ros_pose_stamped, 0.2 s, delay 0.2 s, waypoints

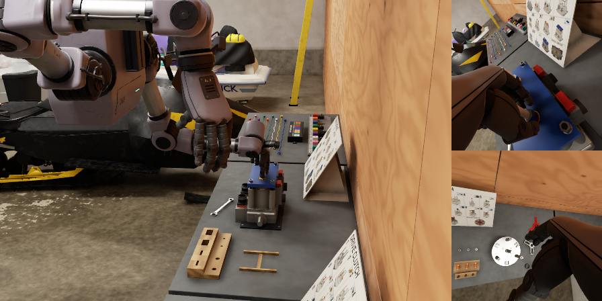R 378 -456 1453, -40 23 -89, 71 -54 -46, 96, tips 15 -12 123, 26 105 124, 5 106 125, -16 106 122, -40 102 103. L 406 524 1001, 2 -1 -100, -7 -100 1, 26, tips 15 -26 124, 22 -68 125, 5 -67 125, -11 -40 66, -27 -38 59. Base. Camera 575 -1330 1753, -16 93 -33, 99 16 -2
right_pose: {position: {x: 0.3778, y: -0.4564, z: 1.4525}, orientation: {x: -0.868, y: -0.438, z: 0.129, w: 0.198}}
right_gripper: {position: 0.0960}
right_thumb: {thumb_x: 0.0151, thumb_y: -0.0121, thumb_z: 0.1231}
right_index: {index_x: 0.0259, index_y: 0.1054, index_z: 0.1244}
right_middle: {middle_x: 0.0050, middle_y: 0.1063, middle_z: 0.1253}
right_ring: {ring_x: -0.0161, ring_y: 0.1062, ring_z: 0.1217}
right_little: {little_x: -0.0397, little_y: 0.1020, little_z: 0.1032}
left_pose: {position: {x: 0.4058, y: 0.5238, z: 1.0006}, orientation: {x: 0.999, y: -0.033, z: 0.008, w: 0.004}}
left_gripper: {position: 0.0258}
left_thumb: {thumb_x: 0.0152, thumb_y: -0.0263, thumb_z: 0.1242}
left_index: {index_x: 0.0223, index_y: -0.0676, index_z: 0.1254}
left_middle: {middle_x: 0.0050, middle_y: -0.0666, middle_z: 0.1247}
left_ring: {ring_x: -0.0113, ring_y: -0.0400, ring_z: 0.0658}
left_little: {little_x: -0.0271, little_y: -0.0379, little_z: 0.0593}
base: {forward: 0.0000, left: 0.0000, turn_left: 0.000}

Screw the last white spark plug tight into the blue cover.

right_pose: {position: {x: 0.3766, y: -0.4560, z: 1.4516}, orientation: {x: -0.867, y: -0.437, z: 0.129, w: 0.203}}
right_thumb: {thumb_x: 0.0150, thumb_y: -0.0120, thumb_z: 0.1231}
left_pose: {position: {x: 0.4018, y: 0.5237, z: 0.9984}, orientation: {x: 0.977, y: 0.214, z: 0.000, w: -0.001}}
left_gripper: {position: 0.0264}
left_thumb: {thumb_x: 0.0152, thumb_y: -0.0265, thumb_z: 0.1242}
left_index: {index_x: 0.0224, index_y: -0.0673, index_z: 0.1254}
left_middle: {middle_x: 0.0050, middle_y: -0.0670, middle_z: 0.1248}
left_ring: {ring_x: -0.0114, ring_y: -0.0400, ring_z: 0.0654}
left_little: {little_x: -0.0272, little_y: -0.0379, little_z: 0.0587}
base: {forward: -0.0002, left: -0.0002, turn_left: 0.001}
